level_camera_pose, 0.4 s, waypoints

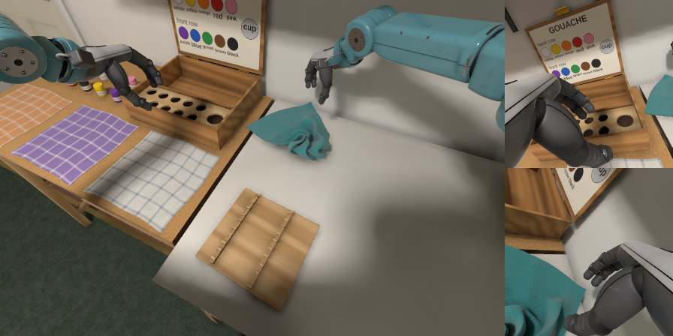R 171 383 567, -1 100 3, -26 -3 97, 57, tips 15 11 124, 21 83 125, 4 83 125. L -210 298 437, 44 89 12, -9 17 -98, 53, tips 15 -13 124, 21 -81 125, 4 -81 125. Base. Head 0 52. Camera 520, 0 78 62, 100 0 0
R543596392499600503474497597057t500500500i500500500m500500500 L447575359544589512491517402053t500500500i500500500m500500500 B500500500 E500500

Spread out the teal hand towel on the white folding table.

Rt500501500m500499500 L448575359543589512491517402053i500499500 B497557581
